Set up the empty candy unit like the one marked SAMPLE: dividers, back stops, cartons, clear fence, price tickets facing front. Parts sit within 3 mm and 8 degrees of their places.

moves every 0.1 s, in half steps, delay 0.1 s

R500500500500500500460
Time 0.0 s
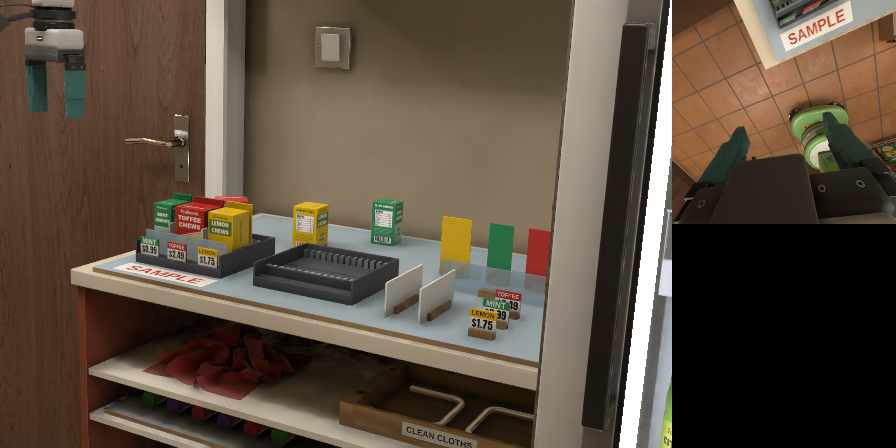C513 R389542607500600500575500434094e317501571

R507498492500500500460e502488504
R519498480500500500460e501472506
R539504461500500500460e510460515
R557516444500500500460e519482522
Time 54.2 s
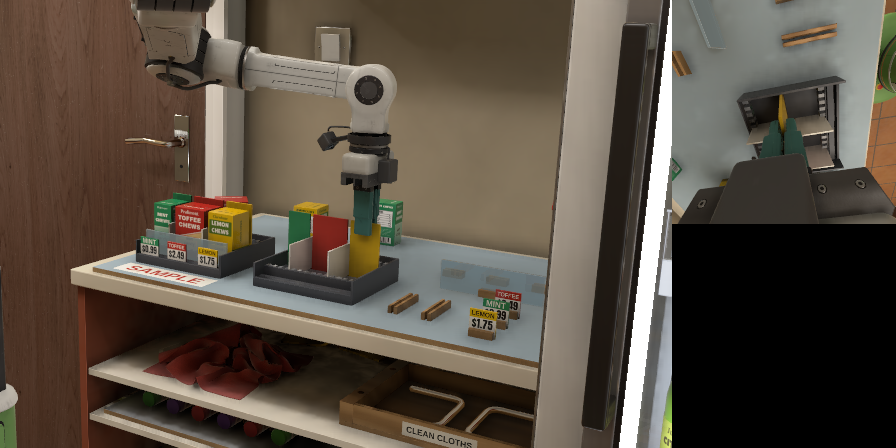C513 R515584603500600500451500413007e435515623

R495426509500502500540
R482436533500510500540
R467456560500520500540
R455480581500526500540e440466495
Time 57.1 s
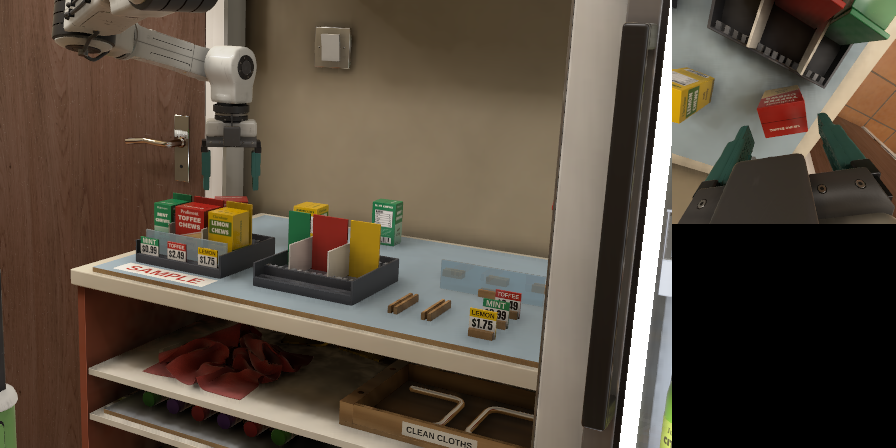C513 R452585674500600500401500487082e401506613

R501538497
R502530499
R500518500
R499508498
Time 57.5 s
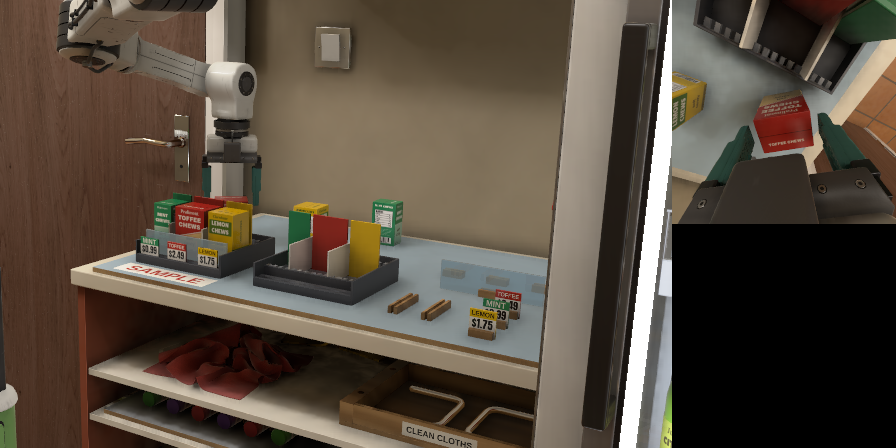C513 R453591674500600500401500487082e402510613

hold
R500500500
R500500500500500500479
hold
hold
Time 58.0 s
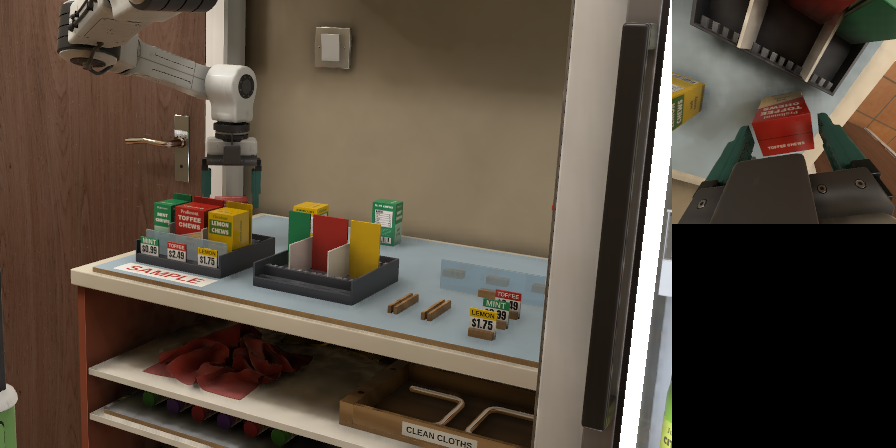C513 R452592674500600500401500487082e402510613

hold
hold
hold
hold
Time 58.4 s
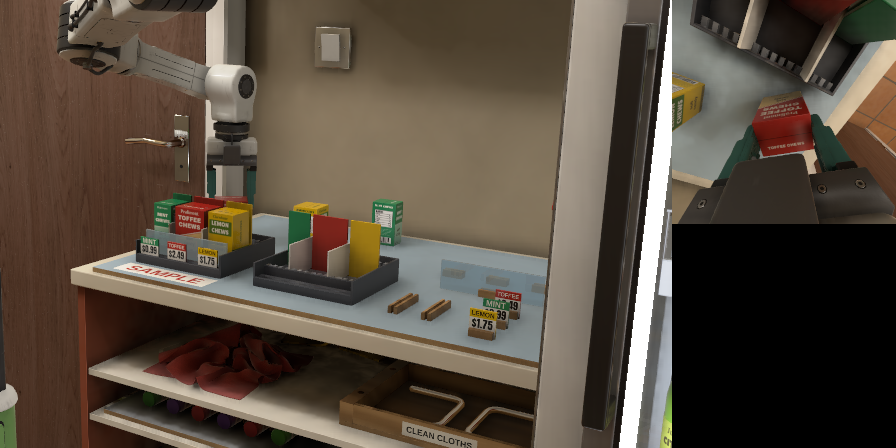C513 R452592674500600500401500487063e402510613

hold
R500478500
R500452500
R500418500e483450501
R502396499
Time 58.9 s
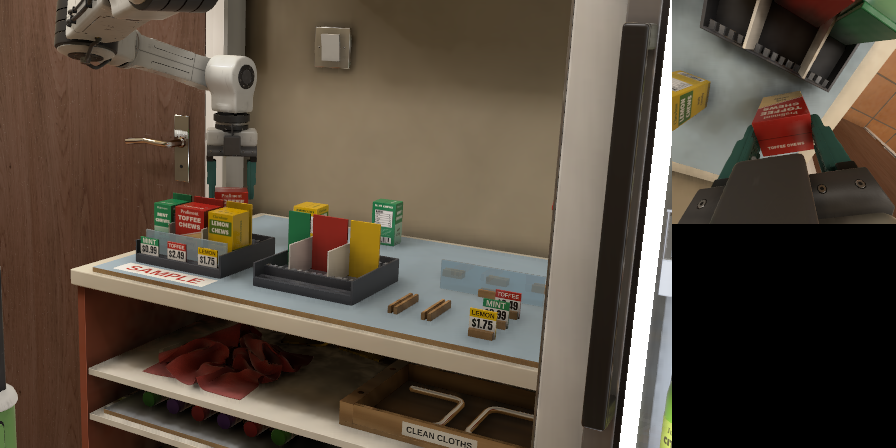C513 R452583674500600500401500487063e400505613

R503386496500496500500e484456499
R509392491500490500500e487480495
R518412482500478500500e491492495
R529434473500468500500e500502500
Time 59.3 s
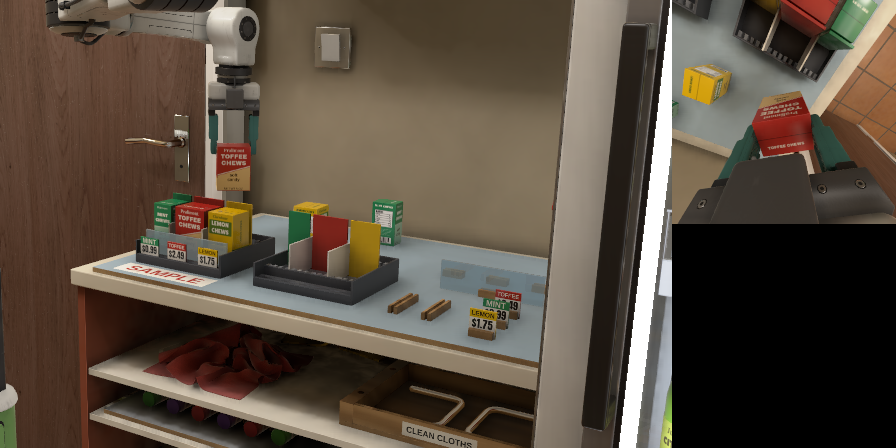C513 R454561672501600500402501479063e397499612

R533456467498462501500
R534472464498460501500
R532480465500460500500
R532484465500460500500
